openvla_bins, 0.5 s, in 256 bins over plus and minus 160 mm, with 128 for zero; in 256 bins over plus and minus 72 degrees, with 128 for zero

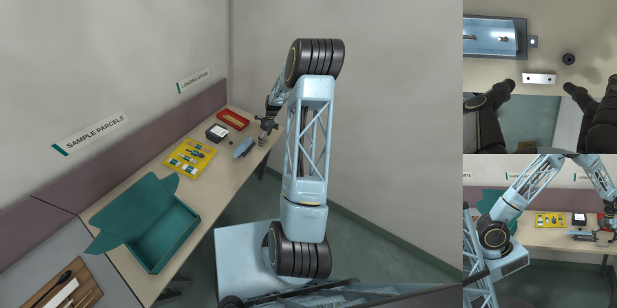R 235 -113 1080, -1 63 78, 59 -62 51, 96, tips 0 -62 176, 30 125 157, 0 58 178, -30 125 156. Camera 819, 0 -64 -77

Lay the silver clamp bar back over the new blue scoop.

128 147 148 128 128 128 162 128 128 128 128 128 128 128 128 128 128 128 128
